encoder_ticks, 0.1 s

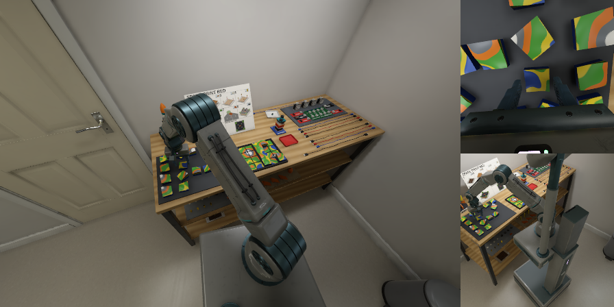R joints -31 47 0 88 0 45 31, 556 295 46, 0 -1 -100, -1 100 -1, 55. Torso joints 566. Base. Camera 0 135 715, 64 -13 -75, -19 -98 0
1693,2579,2044,3052,2045,2562,2397,55,566,0,0,2048

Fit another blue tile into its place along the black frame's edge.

1693,2583,2043,3053,2046,2556,2401,55,566,0,0,2048
